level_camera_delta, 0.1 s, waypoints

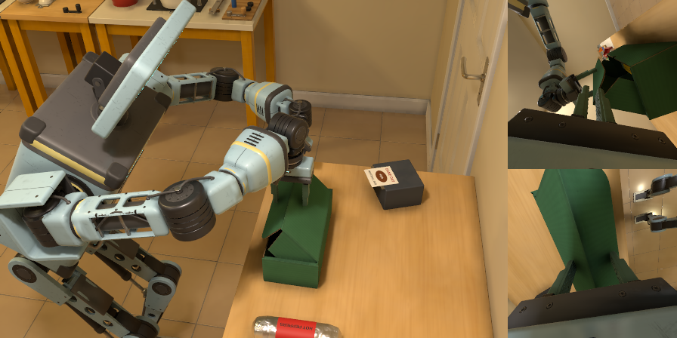R 41 971 1061, 2 100 0, -97 2 24, 63. L 39 970 1224, -23 0 -97, 64 75 -16, 14. Base. Camera 1132, -3 63 77, 100 5 0

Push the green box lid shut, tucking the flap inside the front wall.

R501507499497500489497 L502501508500500500500 B500500500
